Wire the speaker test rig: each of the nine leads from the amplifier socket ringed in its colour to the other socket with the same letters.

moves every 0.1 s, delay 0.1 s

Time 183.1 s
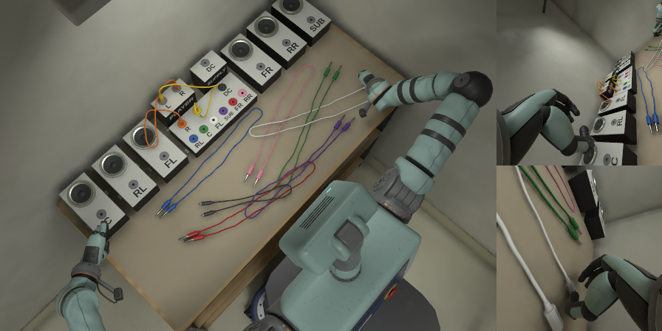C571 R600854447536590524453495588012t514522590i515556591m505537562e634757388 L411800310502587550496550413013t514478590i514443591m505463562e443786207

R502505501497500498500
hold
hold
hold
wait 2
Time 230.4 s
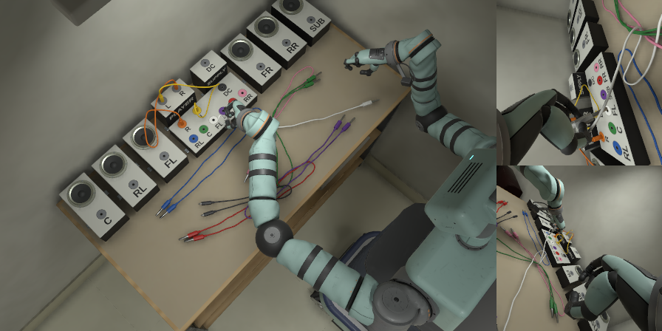C571 R575800428475597505406474522012t514522590i514557592m506536562e637827403 L482822401434576499501500400003t515472590i515451592m505462553e516787305

L486506512501514510500
L484508515502515511500t501488494i502513493
L485510515502514510500t502486492i503515491
L486511512502512509500t502483491i503517489
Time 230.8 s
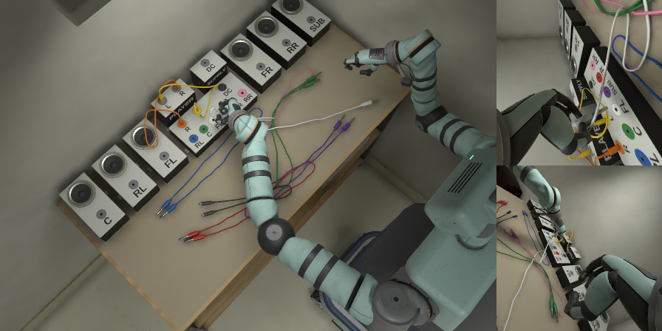C571 R575800428475597505406474522012t514522590i514557592m506536562e637827403 L475826408425564516479500402003t515472590i517451592m505462553e517789307

L490511508502508506500t502481489i502519487
L495510504502505503500t503479487i504520485
L499508500t503481489i504519487m500500499
L501506498501501501500t502484492i503515490m500499498
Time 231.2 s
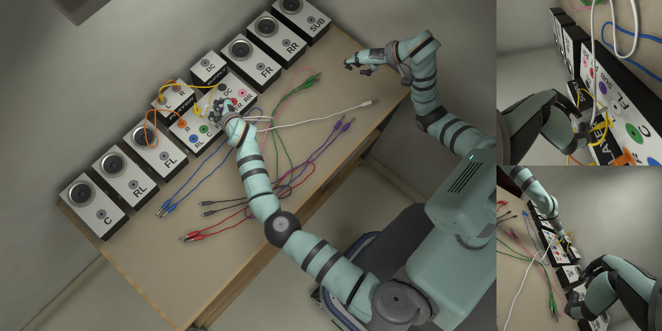C571 R575800428475597505406474522012t514522590i514557592m506536562e637827403 L471831413423558526468500405003t514472590i515452592m505462553e521792312

L502503497t501488494i502512493
hold
Lm500500501
hold
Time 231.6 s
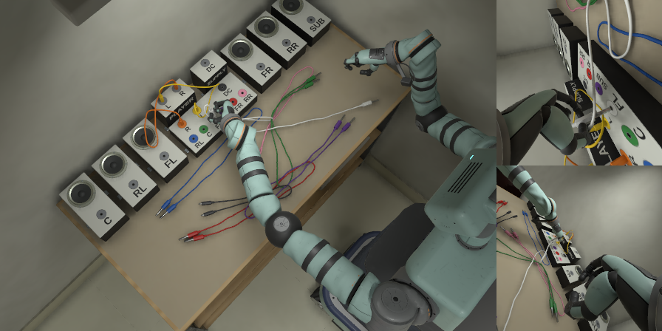C571 R575800428475597505406474522012t514522590i514557592m506536562e637827403 L471833413422557527468500405003t514472591i519452593m505461551e522793312

hold
hold
hold
L503498496
hold
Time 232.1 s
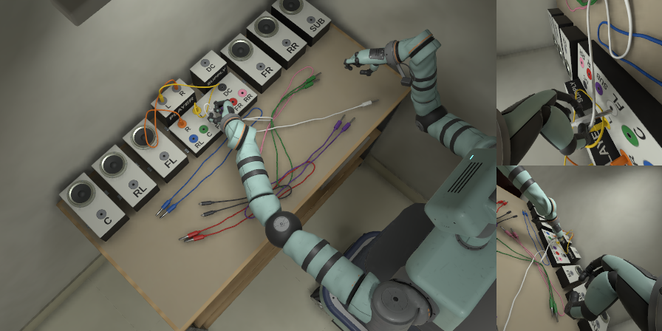C571 R575800428475597505406474522012t514522590i514557592m506536562e637827403 L471832413422557526468500405003t513472591i520452593m505462552e522793312

L502498497
hold
hold
hold
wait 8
